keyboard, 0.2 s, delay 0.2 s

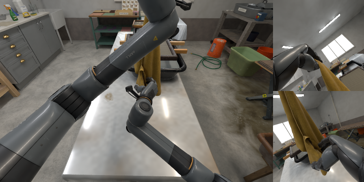R 28 397 493, -37 40 84, 86 -20 47, 47, tips 17 15 124, 26 78 124, 6 78 125, -15 79 121. L 56 47 572, -1 53 85, 1 85 -53, 0, tips 16 -46 123, 24 -56 126, 6 -45 124, -13 -47 121. Base. Head 0 42. Camera 1422, 0 67 74, 100 0 0

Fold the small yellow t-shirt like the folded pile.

R> x14 thumb 0 3 0 index 0 -3 0 middle 0 -4 0 ring 0 -4 0
